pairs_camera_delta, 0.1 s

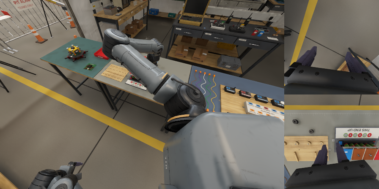R 75 -134 819, -1 57 82, -97 -19 13, 31. L -375 455 531, 0 57 82, -8 82 -57, 94. Base. Head -85 55. Camera 716, 0 -57 -82

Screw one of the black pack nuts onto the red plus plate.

R: position x=+33 y=+38 z=+3 rotation rx=-0.5 ry=-1.7 rz=-2.5 | L: position x=+0 y=+0 z=+0 | base forward=+0 left=+0 turn_left=+0.0 | head pan=+0.1 tilt=+0.0
